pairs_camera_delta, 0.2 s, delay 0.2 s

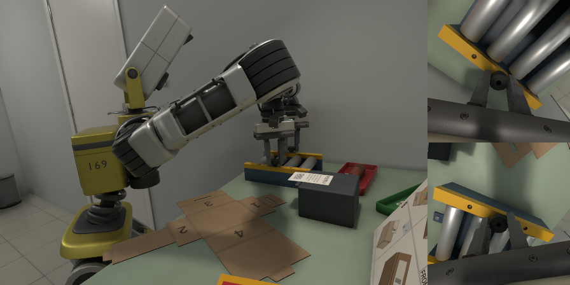R 185 55 722, 10 97 21, -100 10 0, 26. L 276 19 848, 9 97 21, -99 7 13, 26. Base. Camera 301, -9 -97 -21

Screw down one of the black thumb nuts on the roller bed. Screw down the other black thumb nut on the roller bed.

R: position x=+0 y=+0 z=+0 rotation rx=-2.8 ry=-29.0 rz=-6.4 grip=+15 | L: position x=+0 y=+0 z=+1 rotation rx=-2.8 ry=-29.0 rz=-6.3 grip=+15
